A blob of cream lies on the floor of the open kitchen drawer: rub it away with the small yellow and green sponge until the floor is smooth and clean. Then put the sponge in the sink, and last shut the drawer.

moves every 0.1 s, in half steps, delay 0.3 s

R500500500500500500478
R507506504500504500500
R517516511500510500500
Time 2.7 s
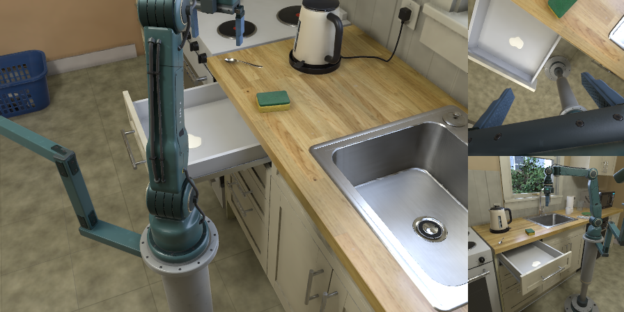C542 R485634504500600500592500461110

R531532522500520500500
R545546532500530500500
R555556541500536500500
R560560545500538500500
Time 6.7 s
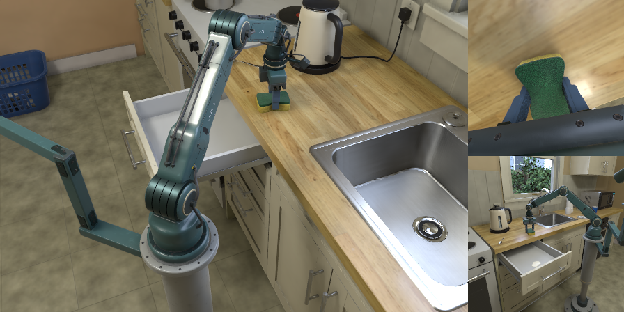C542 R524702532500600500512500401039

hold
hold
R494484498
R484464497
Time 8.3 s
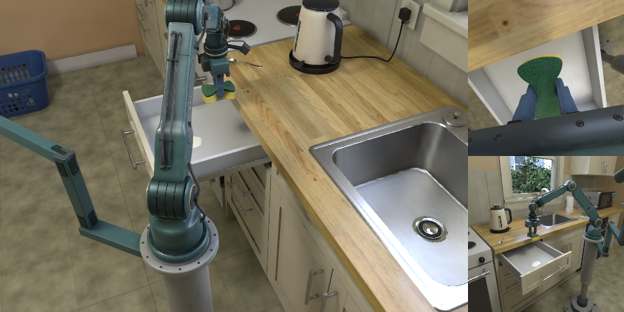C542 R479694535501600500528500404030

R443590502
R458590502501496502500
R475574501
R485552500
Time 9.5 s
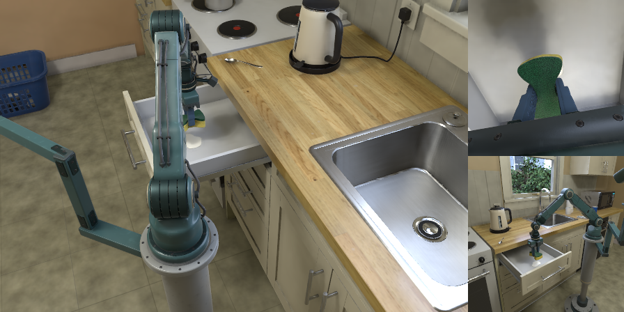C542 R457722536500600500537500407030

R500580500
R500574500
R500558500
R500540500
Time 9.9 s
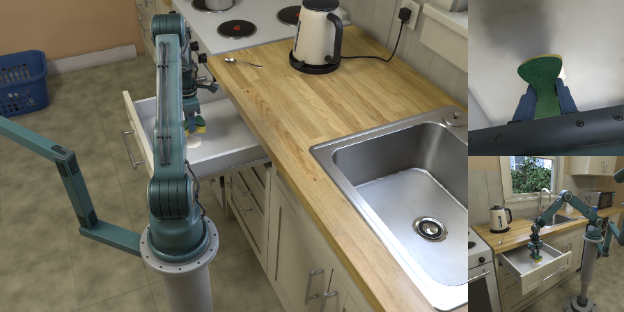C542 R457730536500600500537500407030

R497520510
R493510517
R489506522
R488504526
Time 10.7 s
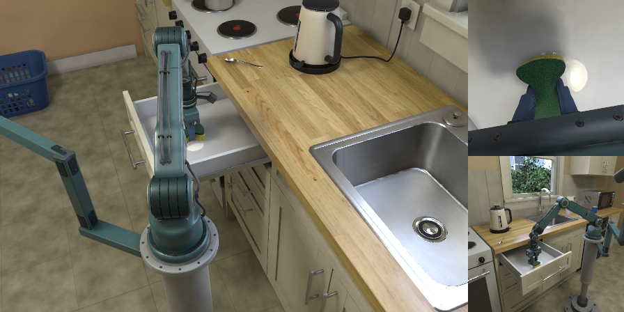C542 R455740541500600500537500407030

R512504466
R517504455
R519504449
R521504450
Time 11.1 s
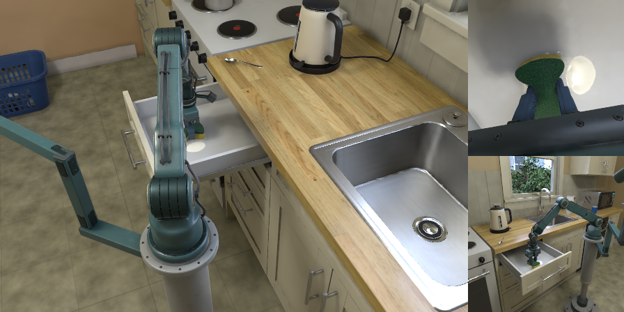C542 R455740541500600500537500407030

R517504455
R513504464
R502504492
R491504522
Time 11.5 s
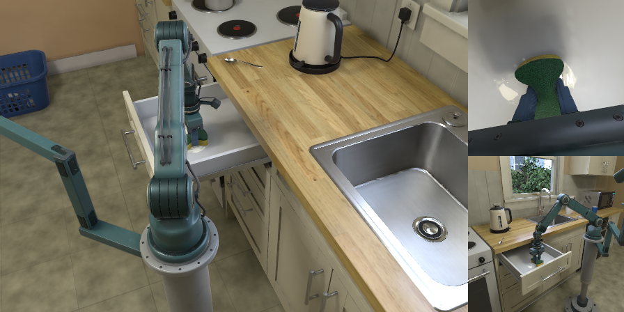C542 R459740532499600501537501407030

R480504546
R474504561
R473504565
R473504565
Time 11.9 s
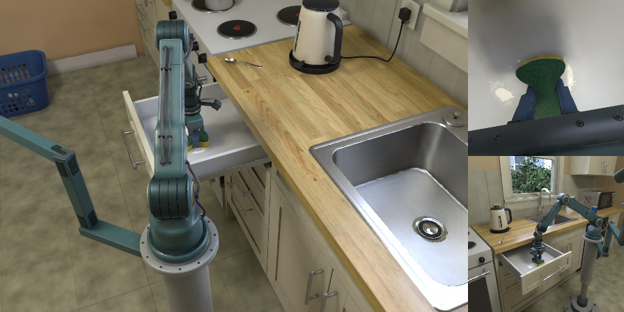C542 R459740532500600500537500407030

R474504559
R480502546
R496502507
R512504466
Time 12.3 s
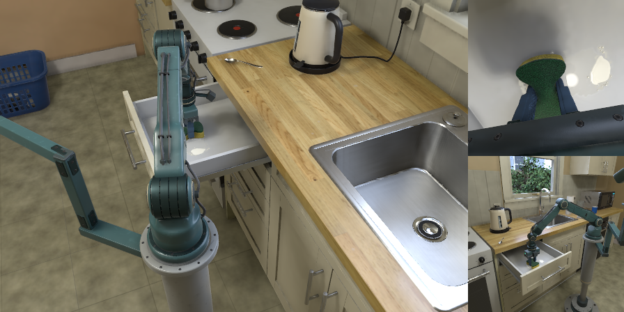C542 R454740545500600500537500407030

R526504433
R535504418
R537504411
R537504411
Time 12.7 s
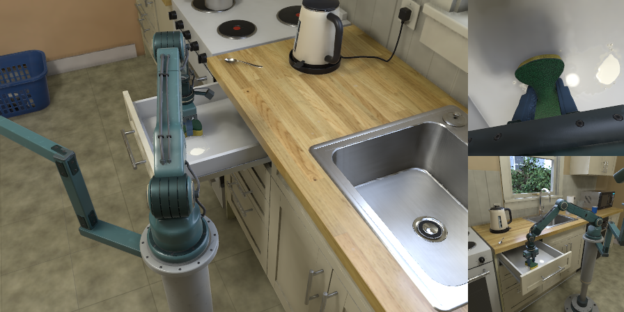C542 R454740544500600500537501407030

R533504418
R527504431
R517504455
hold
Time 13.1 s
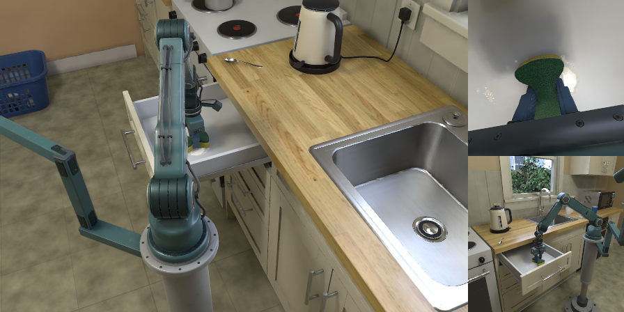C542 R460740528499600501537501407030

hold
R500504494
hold
R501504496
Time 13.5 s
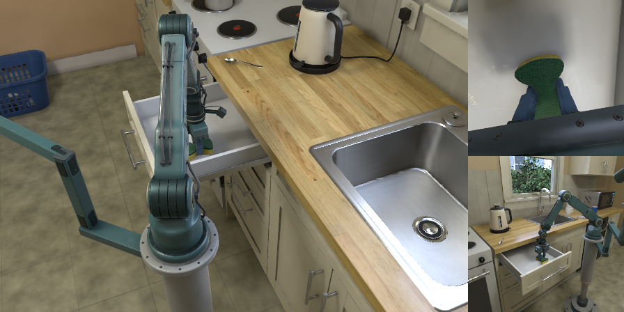C542 R463740521499600501537501407030

R503504524
R508504565
R498504598
R481504607
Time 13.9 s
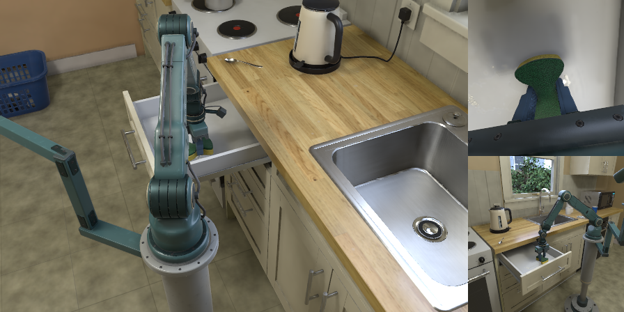C542 R463740522500600501537501407030

R461502603
R452504600
R439504593
R430504582
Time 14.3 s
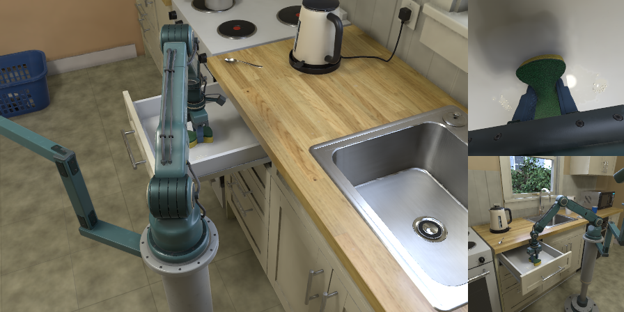C542 R461741540500600499537500407030

R441504539
R468504482
R491504437
R502504415
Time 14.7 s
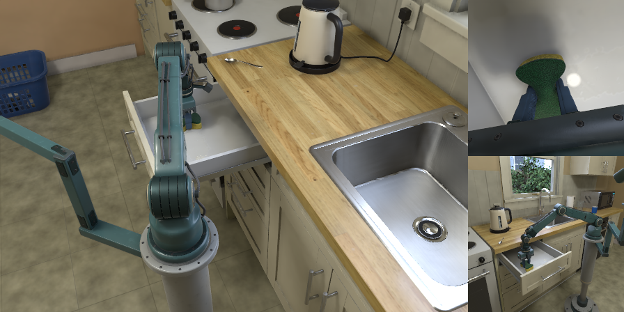C542 R450741557500600500537500407030

R517504407
R530504398498500499500
R541504395
R543504398
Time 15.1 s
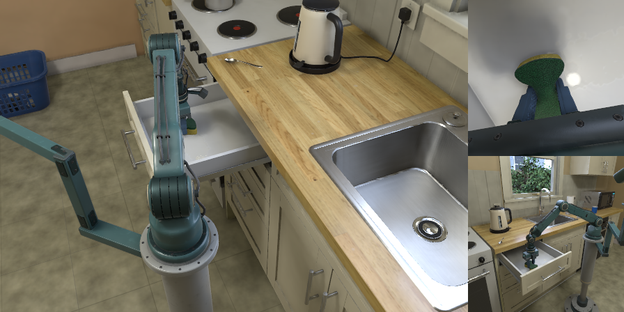C542 R448740545500600501537501407030

R550504408
R557504421
R561504435
R560504445
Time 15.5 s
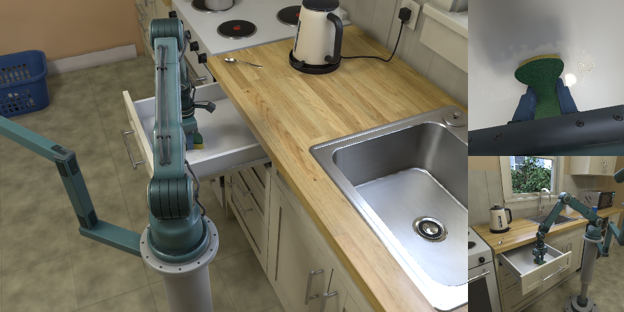C542 R455740528500600501537501407030

R550504456
R536502471
R522474483
R511434491
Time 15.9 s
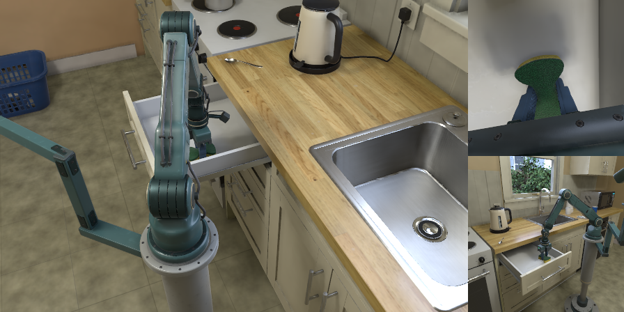C542 R467740514500600501537501407030

R504402495
R501394490
R500404473
R501414448
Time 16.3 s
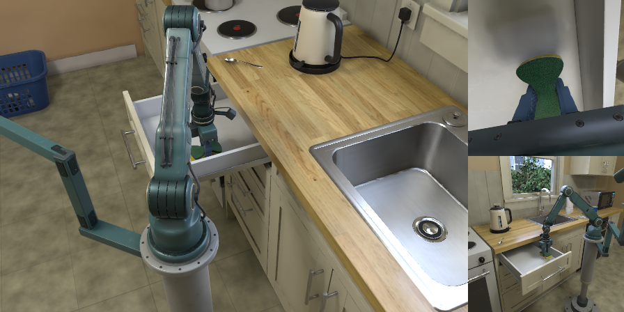C542 R471732511500600500537500407030

R504436424
R503456411
R502476430
R500490465
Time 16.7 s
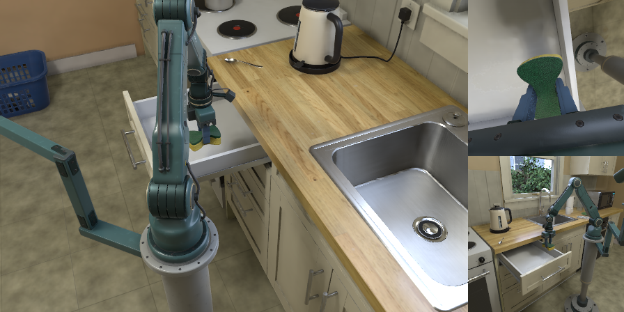C542 R471713504500600500537500407030

hold
hold
hold
hold
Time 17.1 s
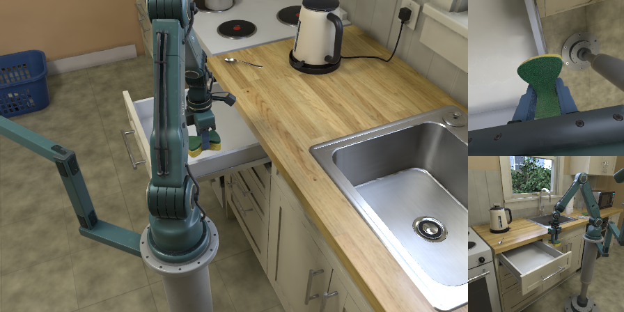C542 R471709493500600500537500407030

R518492497
R540484493
R568472489
R586464484
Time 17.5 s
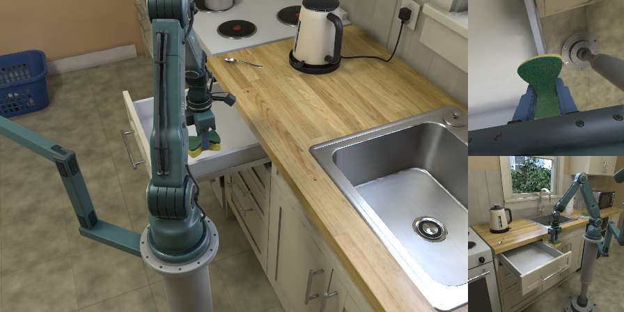C542 R471709493500600500537500407030

R600460479
R605460477
R609462476
R610466474
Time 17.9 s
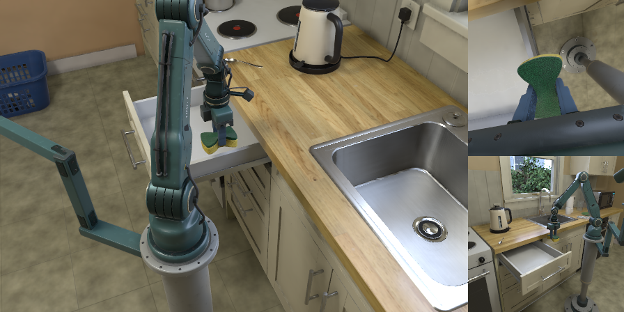C542 R486703490500600500537500407030

R612472473
R608478472
R611484470
R611488470
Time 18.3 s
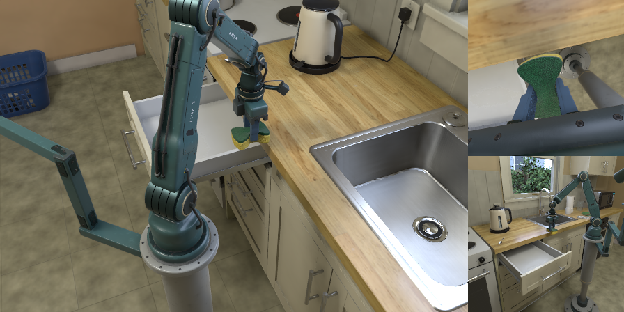C542 R508695485499600500537500407030

R610492468
R612494466
R612496466
R610496466
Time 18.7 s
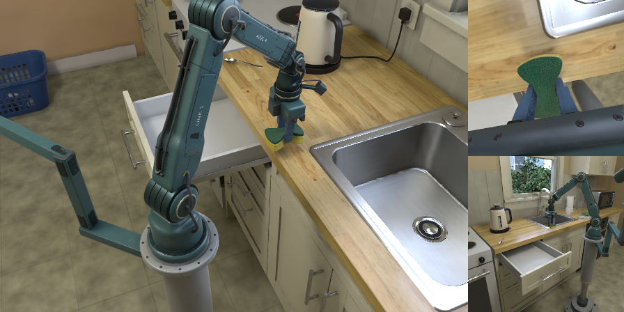C542 R530692479499600500537500407030

R610496466
R610496466
R612498466
R612498466
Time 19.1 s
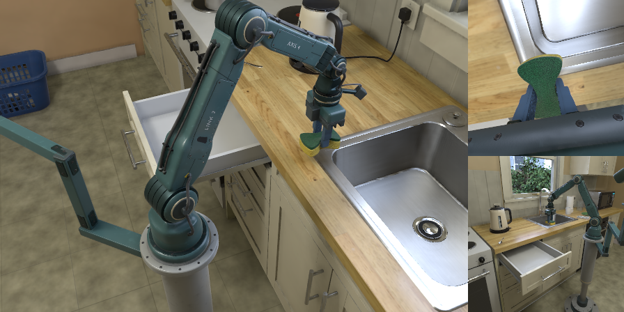C542 R553691472499600500537500407030

R612502466
R608510467
R601532469
R587558474
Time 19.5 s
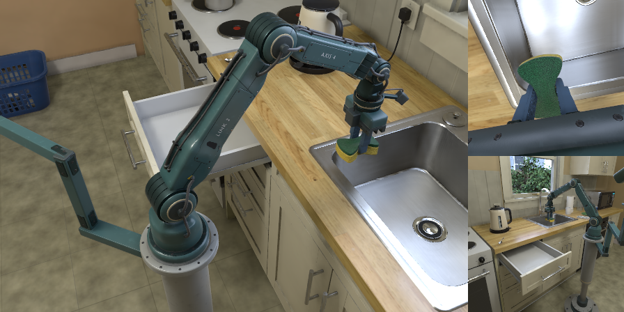C542 R576691465499600500537500407030

R561586483
R536604490
R516614496
R504614499
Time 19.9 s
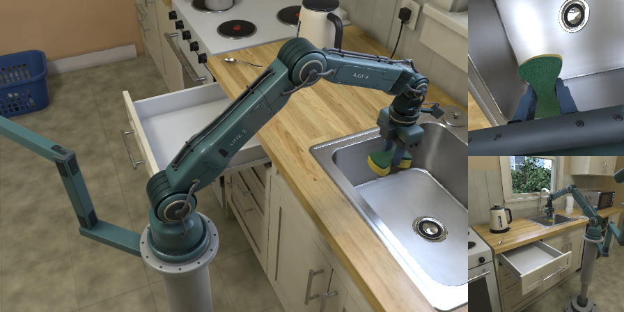C542 R595699459499600500537500407030

R500616500
R500612500
R500600500
R500580500
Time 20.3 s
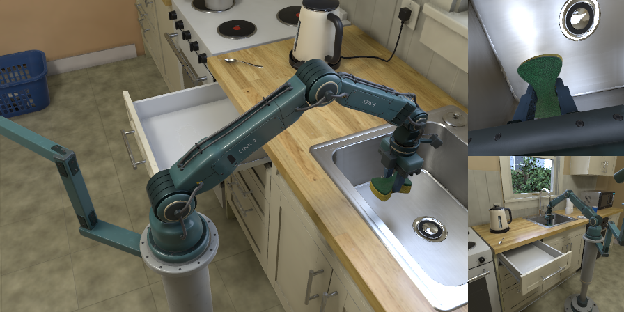C542 R598722458500600500537500407030

R500558500
R500538500
R500518500
hold
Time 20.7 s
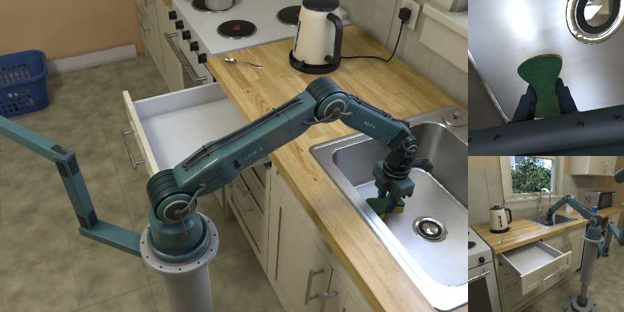C542 R598741458500600500537500407030

hold
R500502500500500500540
R500502500500500500540
R500502500500500500540
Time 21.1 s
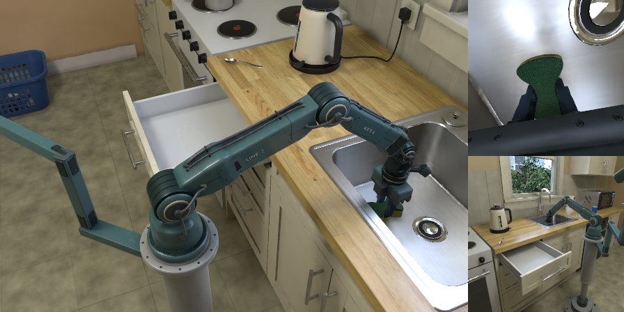C542 R598744458500600500537500407030

R500500500500500500540
R500500500500500500540
hold
hold
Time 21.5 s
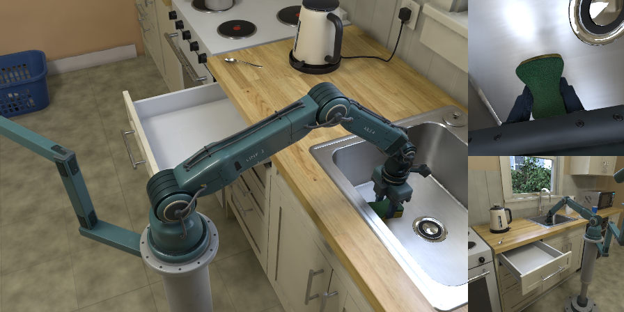C542 R598744458500600500537500407052

hold
hold
hold
R500478500
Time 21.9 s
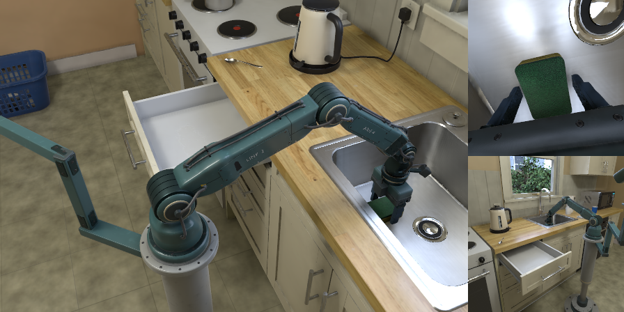C542 R598744458500600500537500407081

R500454500
R500422500
R498400499
R500384500
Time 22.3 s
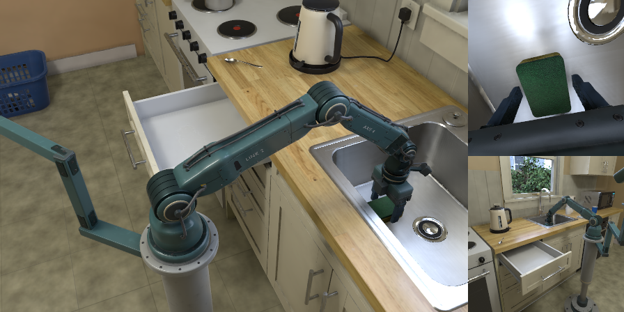C542 R598742458500600500537500407081

R499380502
R498380501
R491380503
R468390509
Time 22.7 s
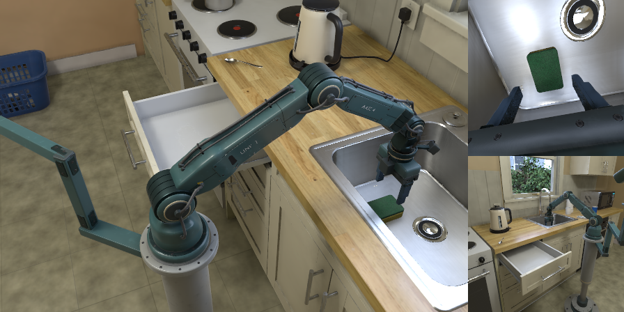C542 R598721458500600500537500407081

R441408516
R414440523
R396472528500500500460
R386494533500500500460
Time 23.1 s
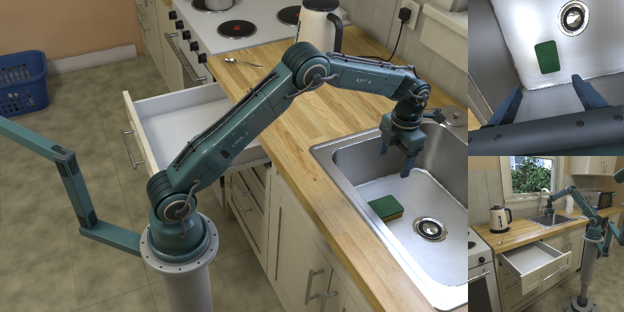C542 R594698459500600500537500407081

R384502533500500500460
R382506532501500498500
R382506532501500498460
R382506534503500497460
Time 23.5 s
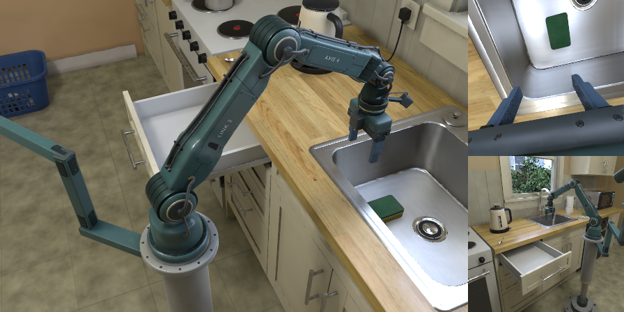C542 R573692465501600500537500407081

R383506534503500497460
R386506533
R384504533501500496500
R382504532501500496500
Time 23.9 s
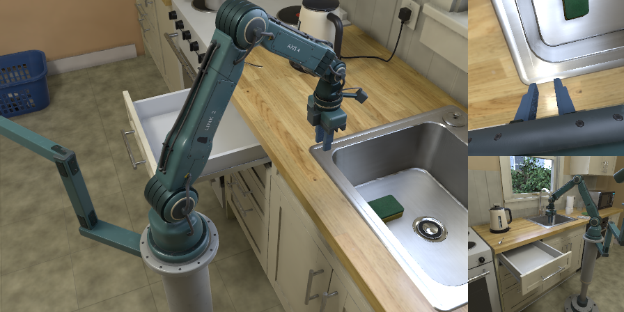C542 R552693471503600501537500407026

R384506533503500497500
R386506533503500497500
R384506533
R383506534501498496500
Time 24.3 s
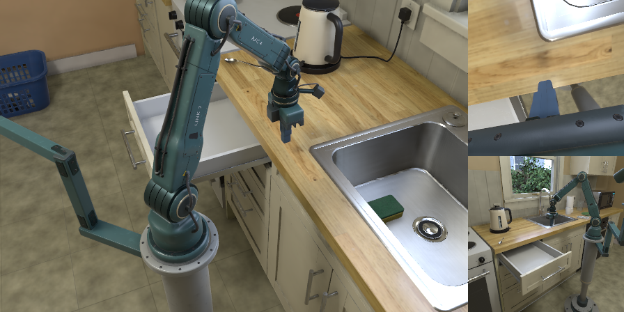C542 R525694478506600502537499407000

R382506534503498497500
R384504533503500497500
R384506533503500497500
R383506534501500496500
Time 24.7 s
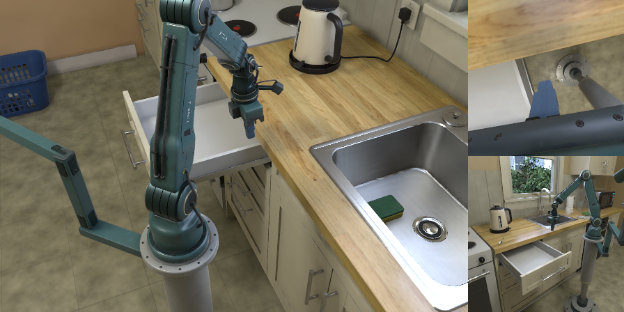C542 R502696485509599503538499407000

R382506534501500496500
R384506533
R384506533503500497500
R384506533
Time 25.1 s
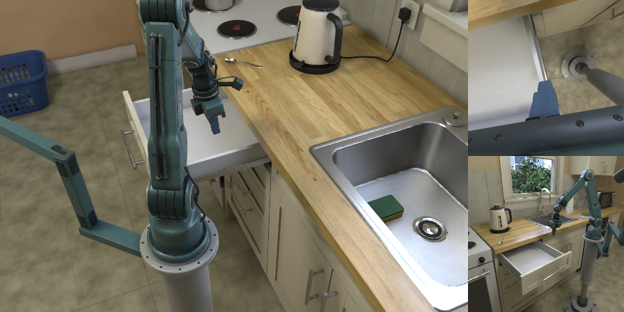C542 R478697492513599504537499407000

R384504533503500497500
R384506533
R384506533
R384510533
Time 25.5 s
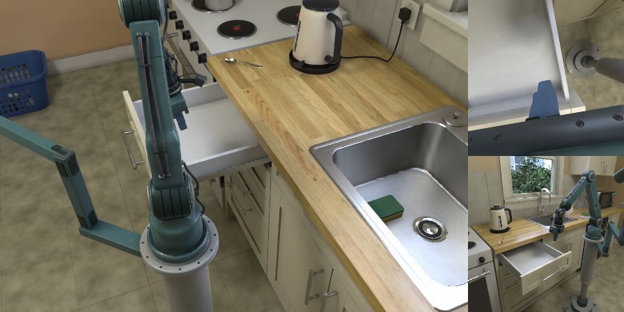C542 R455698499515599506537500407000

R384518533
R396542528
R414568525
R443590517
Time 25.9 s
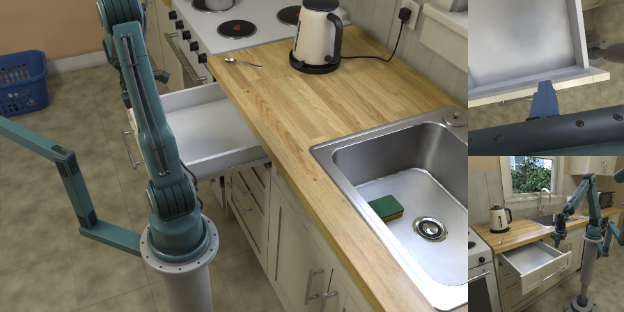C542 R431700505516598506537500407000

R471598508
R491582503
R498558501
R500530500
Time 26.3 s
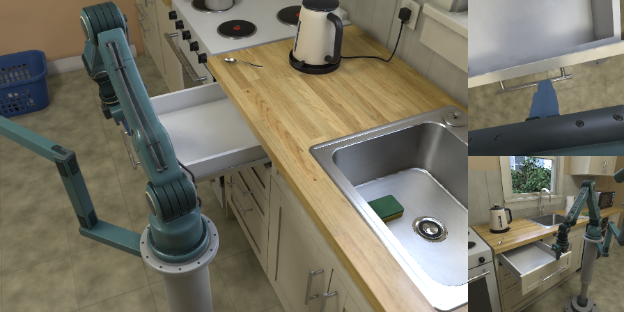C542 R416714509517598506537500407000

hold
hold
hold
R513500506501500496500
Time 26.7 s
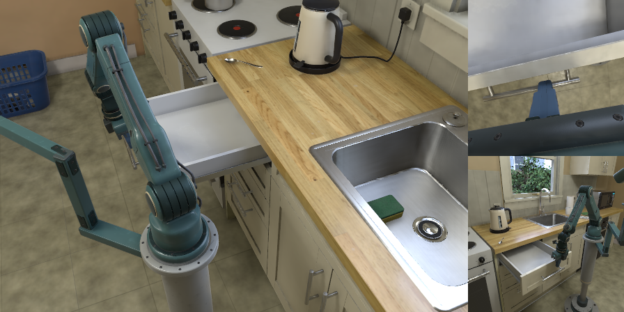C542 R415725510516598506537500407000

R526500512503500490500
R537502515506500487500
R545502517506500485500
R562502524508500481500
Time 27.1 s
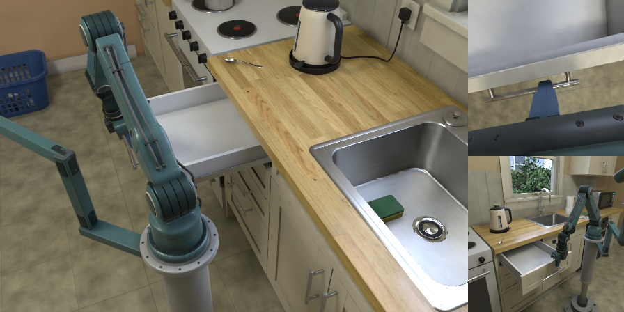C542 R416724510518598507537500407000

R578502531509500476500
R592504535510500472500
R601504540513502469500
R605504541514502467500
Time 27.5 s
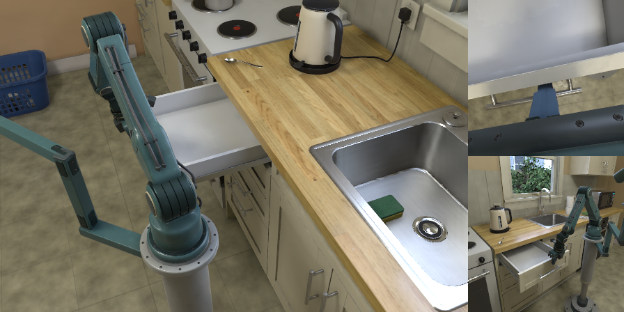C542 R426725514528595512538500407000

R603502541513500469500
R603502541512500466500
R602502543514500467500
R602502543514500467500
